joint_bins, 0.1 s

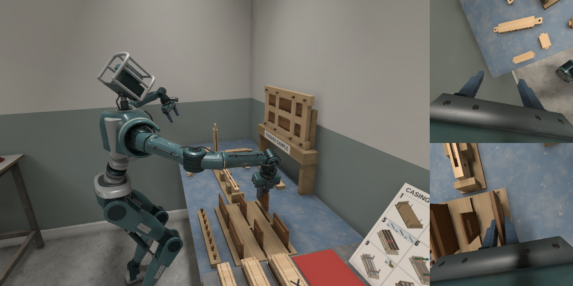R joints 76 67 -79 53 104 -86 -91, 488 -538 112, 8 30 -95, 97 -25 0, 16. L joints 84 86 -60 122 83 -95 -21, 406 400 291, 40 10 -91, -74 -54 -39, 74. Torso joints 329. Base. Camera -124 -1293 692, 43 84 -33, 89 -46 -3

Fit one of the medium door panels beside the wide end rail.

128 128 128 128 128 128 128 0 128 128 128 128 128 128 128 171 128 128 128 128
